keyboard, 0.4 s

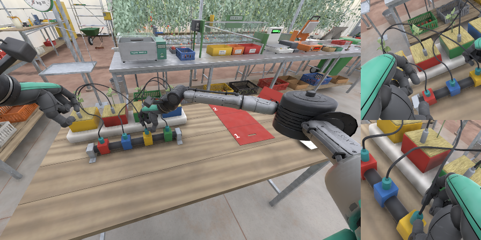R -137 401 422, -24 94 -23, -72 -2 69, 14, tips 17 26 106, 17 68 108, 6 44 73, -10 40 64, -22 39 58. L -281 240 296, 33 94 10, 29 1 -96, 18, tips 17 -24 107, 17 -69 108, 6 -44 74, -10 -40 66, -21 -39 59. Base. Head -16 35. Camera 1352, 1 64 77, 100 -2 0

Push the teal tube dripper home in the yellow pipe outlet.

R> d2 r1 w3 i10 e1 l11 x1 middle 0 0 1 little 1 1 1
